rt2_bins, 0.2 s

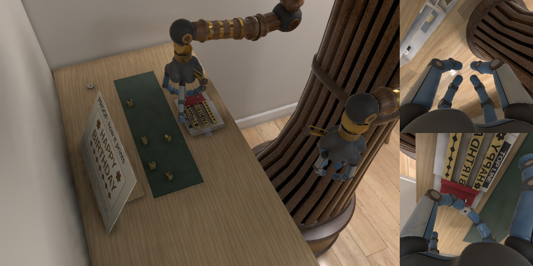R 464 -266 864, 0 0 -100, 88 -48 0, 17, tips 0 -18 161, 135 0 164, -1 19 161, -137 0 163. L 177 240 874, 0 0 -100, -1 -100 0, 34, tips 0 27 179, 27 0 179, 0 -27 178, -27 0 179. Base. Camera 826 638 1844, -27 -57 -78, -91 42 0

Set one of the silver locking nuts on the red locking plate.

0 128 128 128 128 128 128 252 128 128 128 129 128 127 128 128 128 128 128 128 128 128 128 128 128 128 210 128 128 128 128 128 128 128 128 128 128 128 128 128 128 128
